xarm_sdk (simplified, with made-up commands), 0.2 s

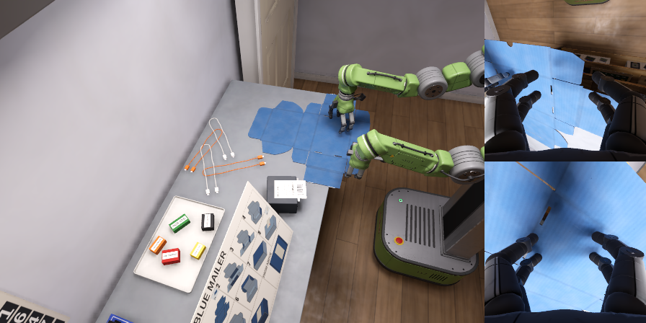R 569 -61 27, 1 1 -100, -56 83 0, 80, tips 19 -48 146, 18 48 147, -18 48 147, -18 -48 147. L 485 174 56, 9 -40 -91, 0 92 -40, 80, tips 18 48 146, 18 -48 147, -18 -48 147, -18 48 147. Base. Camera 579 966 1036, 27 -55 -79, -94 -32 -9
right.set_servo_cartesian([568.7, -61.1, 26.9, 179.9, 0.6, -145.8])
right.set_gripper_position(539)
right.move_thumb(18.5, -48.0, 146.5)
right.move_index(18.4, 47.9, 146.9)
right.move_middle(-18.4, 47.9, 146.9)
right.move_ring(-18.4, -47.9, 146.9)
left.set_servo_cartesian([484.6, 173.8, 56.3, -156.2, 4.4, -177.9])
left.set_gripper_position(538)
left.move_thumb(18.5, 47.6, 146.3)
left.move_index(18.4, -48.2, 146.9)
left.move_middle(-18.4, -48.2, 146.9)
left.move_ring(-18.4, 48.2, 146.9)
base.move(0.0, 0.0, 0.0)

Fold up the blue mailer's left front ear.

right.set_servo_cartesian([567.3, -59.7, 12.4, 179.9, 0.3, -145.3])
right.set_gripper_position(540)
right.move_thumb(18.5, -48.2, 146.5)
left.set_servo_cartesian([469.8, 168.4, 25.8, -154.2, 2.8, -178.3])
left.set_gripper_position(540)
left.move_thumb(18.5, 47.7, 146.3)
left.move_index(18.4, -48.4, 146.9)
left.move_middle(-18.4, -48.4, 146.9)
left.move_ring(-18.4, 48.5, 146.9)
base.move(0.1, 0.0, 0.0)
